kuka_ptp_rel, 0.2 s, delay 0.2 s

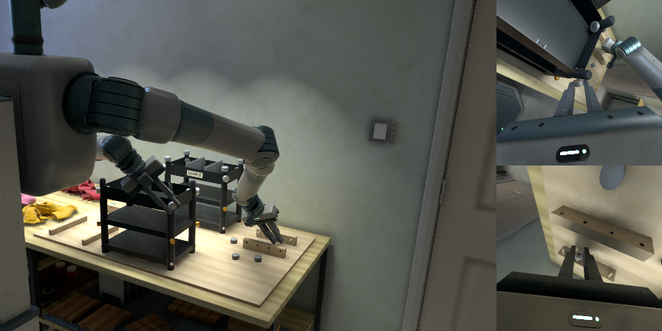R joints 74 26 -123 63 44 -49 -111, 795 -349 821, 50 -33 -80, 0 92 -38, 19. L joints 61 8 -96 132 21 -96 163, 425 -132 1025, 51 -39 -76, 54 -54 64, 23. Torso joints 867. Base. Camera -626 -879 1511, 87 41 -26, 44 -90 5

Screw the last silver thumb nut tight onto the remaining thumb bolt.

R: PTP_REL {A1 3.34, A2 3.55, A3 2.81, A4 9.57, A5 4.25, A6 -8.49, A7 7.89}
R: GRIP(0.0)
L: PTP_REL {A1 -1.76, A2 0.99, A3 2.09, A4 0.11, A5 0.01, A6 0.75, A7 -1.97}
L: GRIP(0.0)
